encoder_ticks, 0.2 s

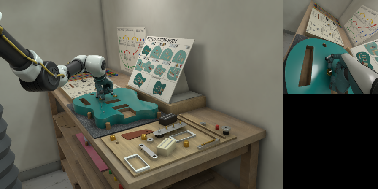R joints 39 1 54 8 -56 -13, 648 -224 891, 0 0 -100, 99 17 0, 5, tips 5 32 106, 29 61 108, 7 45 75, -10 41 67, -21 40 60. Torso joints 457. Base. Camera -462 -683 1272, 93 22 -30, 21 -98 -7
2491,2062,2663,2144,1407,1904,5,5,32,106,29,61,108,7,45,75,-10,41,67,-21,40,60,457,0,0,2048

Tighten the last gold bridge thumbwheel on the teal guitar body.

2489,2060,2664,2143,1406,1902,0,10,38,105,26,55,106,7,45,75,-10,41,67,-21,40,60,457,0,0,2048
